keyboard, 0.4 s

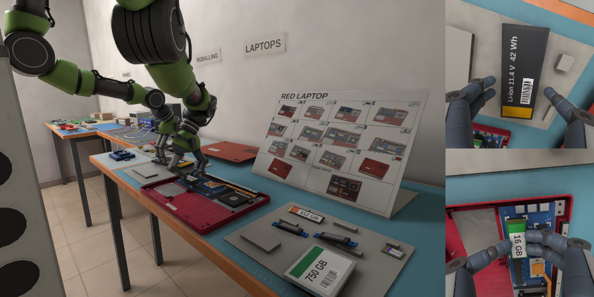R -116 268 726, 2 100 1, 76 -2 65, 18, tips 0 -19 129, 12 15 131, -12 15 131. L -208 247 927, -1 100 -2, 62 2 78, 79, tips 0 49 146, 12 -47 147, -12 -48 147. Base. Camera 1089, -1 24 97, 100 5 0

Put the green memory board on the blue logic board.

R> f7 x15
